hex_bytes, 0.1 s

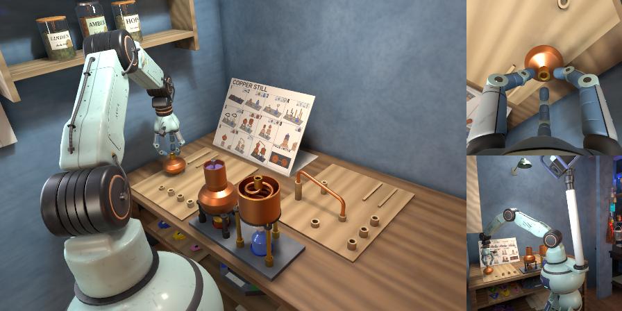R -279 590 1119, 0 100 0, -87 0 49, 36, tips 0 -26 147, 23 13 147, -22 13 147. Base. Camera 1472, -4 49 87, 100 8 0

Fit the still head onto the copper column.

80080081F800800800BF7800800800800800800800800800800800800
